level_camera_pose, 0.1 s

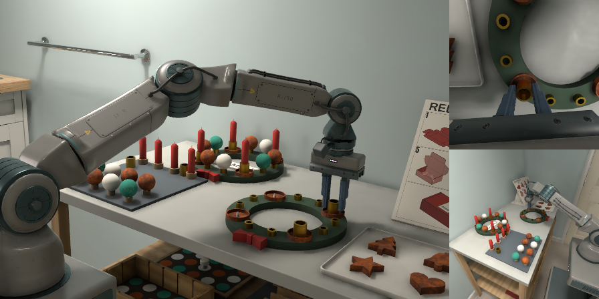R 261 445 1125, 1 100 -1, -84 1 54, 27. Base. Camera 491, 1 28 96, 100 -3 0
R565611531501600499416501554027 B500500500

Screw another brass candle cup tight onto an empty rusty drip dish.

R565611532501600500415501553040
